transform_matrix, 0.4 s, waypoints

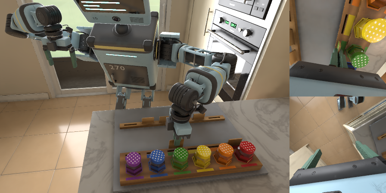R 360 -223 255, 0 0 -100, 0 100 0, 110. L 568 331 82, 0 0 -100, 95 31 0, 4. Base. Camera 1033 298 608, -80 -16 -58, -19 98 0
right matrix: -1.000 0.000 0.000 0.360 0.000 1.000 0.000 -0.223 0.000 0.000 -1.000 0.255; gripper: 0.110
left matrix: -0.310 0.951 0.001 0.568 0.951 0.310 0.004 0.331 0.004 0.003 -1.000 0.082; gripper: 0.004
base: 0.000 0.000 0.000

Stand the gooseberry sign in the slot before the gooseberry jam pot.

left matrix: -0.309 0.951 0.006 0.572 0.951 0.309 0.003 0.328 0.001 0.006 -1.000 0.079; gripper: 0.000
